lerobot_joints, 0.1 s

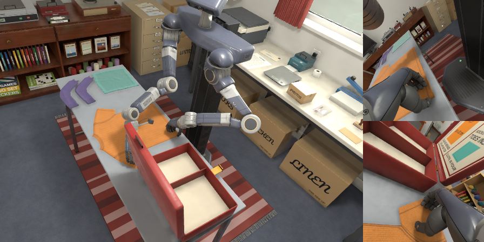R joints -53 52 50 41 -7 -60 -59, 515 196 17, 0 0 -100, 34 94 0, 42, tips 15 18 124, 21 75 125, 4 75 125, -12 77 122, -27 78 109. L joints 93 61 -138 119 72 -47 -60, 221 143 16, 0 0 -100, 0 100 0, 29, tips 15 -25 125, 21 -69 126, 4 -68 126, -12 -70 122, -27 -72 109. Torso joints 577. Base. Camera 932 960 1120, -49 -54 -68, -81 56 13
{"right_j1.pos": -52.7, "right_j2.pos": 52.2, "right_j3.pos": 50.3, "right_j4.pos": 41.1, "right_j5.pos": -6.6, "right_j6.pos": -59.8, "right_j7.pos": -58.8, "right_grip.pos": 44, "right_thumb_x.pos": 14.9, "right_thumb_y.pos": 18.4, "right_thumb_z.pos": 124.4, "right_index_x.pos": 21.1, "right_index_y.pos": 75.4, "right_index_z.pos": 125.5, "right_middle_x.pos": 4.3, "right_middle_y.pos": 75.3, "right_middle_z.pos": 125.2, "right_ring_x.pos": -12.1, "right_ring_y.pos": 76.5, "right_ring_z.pos": 121.7, "right_little_x.pos": -27.2, "right_little_y.pos": 78.4, "right_little_z.pos": 109.3, "left_j1.pos": 93.2, "left_j2.pos": 60.7, "left_j3.pos": -137.6, "left_j4.pos": 118.7, "left_j5.pos": 72.2, "left_j6.pos": -46.7, "left_j7.pos": -60.2, "left_grip.pos": 30, "left_thumb_x.pos": 14.7, "left_thumb_y.pos": -24.6, "left_thumb_z.pos": 124.8, "left_index_x.pos": 21.1, "left_index_y.pos": -68.7, "left_index_z.pos": 125.7, "left_middle_x.pos": 4.4, "left_middle_y.pos": -68.4, "left_middle_z.pos": 125.5, "left_ring_x.pos": -12.0, "left_ring_y.pos": -69.8, "left_ring_z.pos": 121.5, "left_little_x.pos": -27.3, "left_little_y.pos": -72.0, "left_little_z.pos": 109.5, "t1.pos": 577.0, "forward.pos": 0.0, "left.pos": 0.0, "turn_left.pos": 0.0}

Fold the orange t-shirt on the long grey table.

{"right_j1.pos": -52.3, "right_j2.pos": 52.6, "right_j3.pos": 50.1, "right_j4.pos": 40.0, "right_j5.pos": -6.8, "right_j6.pos": -59.0, "right_j7.pos": -58.7, "right_grip.pos": 44, "right_thumb_x.pos": 15.0, "right_thumb_y.pos": 18.1, "right_thumb_z.pos": 124.3, "right_index_x.pos": 21.4, "right_index_y.pos": 76.0, "right_index_z.pos": 125.5, "right_middle_x.pos": 4.3, "right_middle_y.pos": 75.3, "right_middle_z.pos": 125.2, "right_ring_x.pos": -12.1, "right_ring_y.pos": 76.8, "right_ring_z.pos": 121.6, "right_little_x.pos": -27.1, "right_little_y.pos": 78.5, "right_little_z.pos": 109.3, "left_j1.pos": 92.8, "left_j2.pos": 60.8, "left_j3.pos": -138.0, "left_j4.pos": 118.2, "left_j5.pos": 72.2, "left_j6.pos": -46.0, "left_j7.pos": -60.3, "left_grip.pos": 31, "left_thumb_x.pos": 14.8, "left_thumb_y.pos": -24.3, "left_thumb_z.pos": 124.8, "left_index_x.pos": 21.1, "left_index_y.pos": -69.2, "left_index_z.pos": 125.8, "left_middle_x.pos": 4.4, "left_middle_y.pos": -69.5, "left_middle_z.pos": 125.3, "left_ring_x.pos": -12.1, "left_ring_y.pos": -70.2, "left_ring_z.pos": 121.5, "left_little_x.pos": -27.2, "left_little_y.pos": -72.2, "left_little_z.pos": 109.5, "t1.pos": 575.3, "forward.pos": -0.2, "left.pos": 0.1, "turn_left.pos": 0.0}
